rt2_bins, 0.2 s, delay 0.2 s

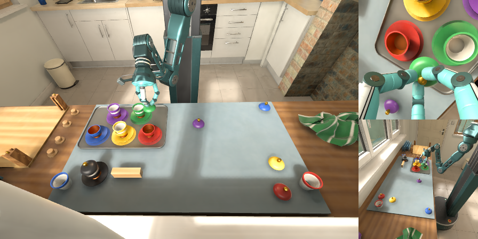R 424 -161 145, 25 0 -97, -97 4 -25, 10, tips 0 -11 149, 13 7 151, -13 7 151. Base. Camera 947 -1 628, -66 -3 -75, -1 100 -4

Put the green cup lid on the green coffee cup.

0 119 113 125 128 127 117 255 128 128 128 128 128 128 128 128 128 128 128 128
